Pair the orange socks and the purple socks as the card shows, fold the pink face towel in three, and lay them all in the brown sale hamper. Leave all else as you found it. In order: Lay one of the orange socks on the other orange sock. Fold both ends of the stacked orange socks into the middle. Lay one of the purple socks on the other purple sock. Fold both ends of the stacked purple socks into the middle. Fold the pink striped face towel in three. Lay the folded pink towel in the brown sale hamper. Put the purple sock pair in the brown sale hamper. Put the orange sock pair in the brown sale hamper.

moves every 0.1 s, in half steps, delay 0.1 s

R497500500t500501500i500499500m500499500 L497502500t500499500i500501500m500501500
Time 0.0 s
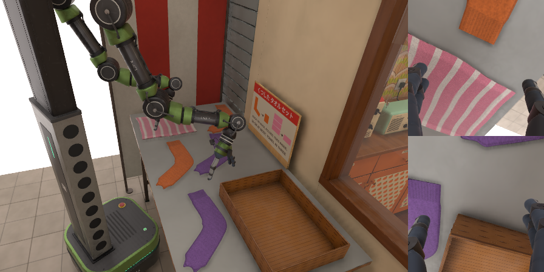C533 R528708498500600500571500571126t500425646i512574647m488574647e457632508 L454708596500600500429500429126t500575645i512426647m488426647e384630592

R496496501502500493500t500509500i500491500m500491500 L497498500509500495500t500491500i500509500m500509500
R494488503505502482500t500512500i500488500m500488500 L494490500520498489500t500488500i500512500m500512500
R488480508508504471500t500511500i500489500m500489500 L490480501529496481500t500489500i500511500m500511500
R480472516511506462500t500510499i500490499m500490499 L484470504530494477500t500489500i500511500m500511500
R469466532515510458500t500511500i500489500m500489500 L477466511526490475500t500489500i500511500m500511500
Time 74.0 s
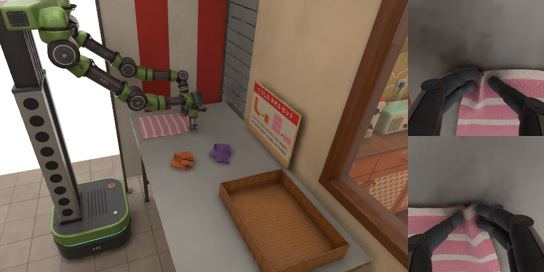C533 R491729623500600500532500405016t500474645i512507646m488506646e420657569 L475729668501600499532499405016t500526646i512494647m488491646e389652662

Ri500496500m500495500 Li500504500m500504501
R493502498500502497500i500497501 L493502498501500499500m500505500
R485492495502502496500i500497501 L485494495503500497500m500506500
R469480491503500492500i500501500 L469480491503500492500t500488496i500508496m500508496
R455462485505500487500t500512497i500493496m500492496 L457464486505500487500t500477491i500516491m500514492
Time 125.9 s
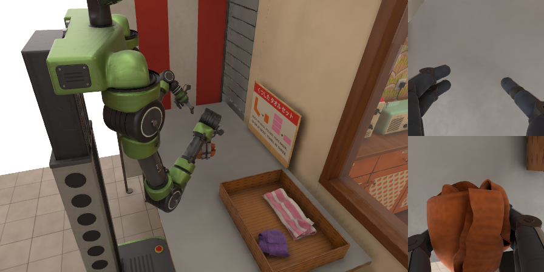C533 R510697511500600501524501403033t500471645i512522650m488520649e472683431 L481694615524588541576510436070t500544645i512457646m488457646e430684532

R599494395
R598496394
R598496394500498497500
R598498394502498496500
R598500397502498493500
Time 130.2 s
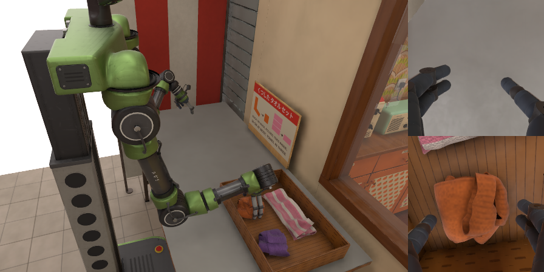C533 R558720460504600504528502404112t500435645i512564647m488564647e481683417 L481694615524588541576510436070t500544645i512457646m488457646e430684532

R454388480527500485500
R443392474533500485500
R431400471537498487500
R423412468540498490500
R417424465543498493500
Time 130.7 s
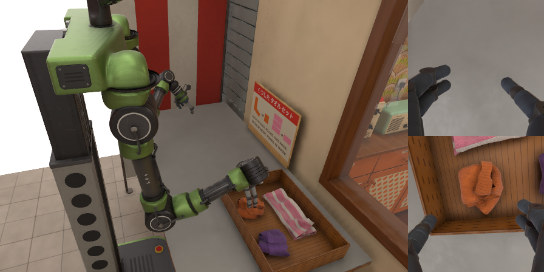C533 R549698456514596524529520406112t500435645i512564647m488564647e471685413 L481694615524588541576510436070t500544645i512457646m488457646e430684532

R415436465544498494500
R413444464544498494500
R413454464543496496500
R415462465541496497500
R423470468537496498500
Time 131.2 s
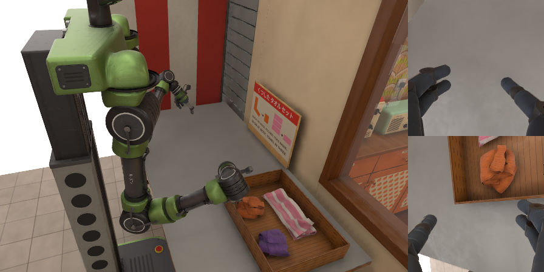C533 R532685449517584552532545417112t500435645i512564647m488564647e453686411 L481694615524588541576510436070t500544645i512457646m488457646e430684532

R434476474531498498500
R457486483521498499500
hold
R492500497
hold
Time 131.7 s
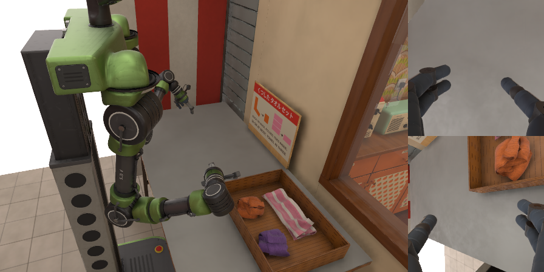C533 R522681446518573566534558426112t500435645i512564647m488564647e441684415 L481694615524588541576510436070t500544645i512457646m488457646e430684532

R499502499500500500500
hold
hold
hold
hold
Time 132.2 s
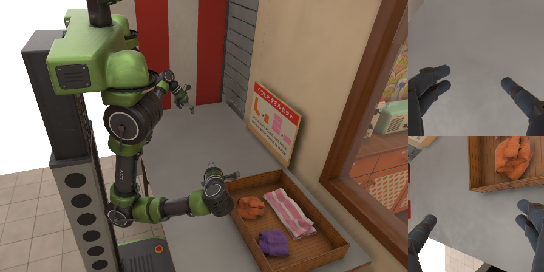C533 R522681446518573566534558426112t500435645i512564647m488564647e441684416 L481694615524588541576510436070t500544645i512457646m488457646e430684532

hold
hold
hold
hold
hold
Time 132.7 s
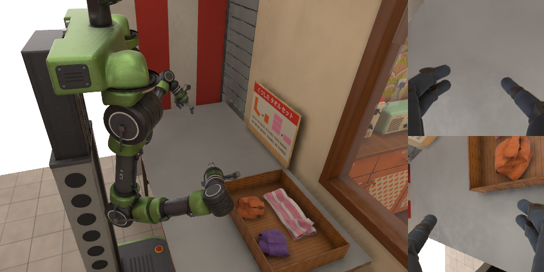C533 R522681446518573566534558426112t500435645i512564647m488564647e441684416 L481694615524588541576510436070t500544645i512457646m488457646e430684532

done
